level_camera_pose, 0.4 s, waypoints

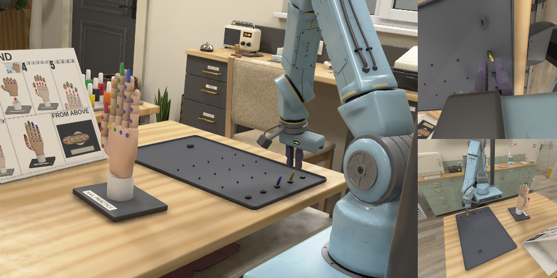R 245 410 1322, 13 98 16, 75 1 -66, 13. Base. Camera 466, 3 27 96, 100 -10 0
R561602581513598516575501434013 B500500500

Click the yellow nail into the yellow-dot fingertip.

R561607580513598516575501434013
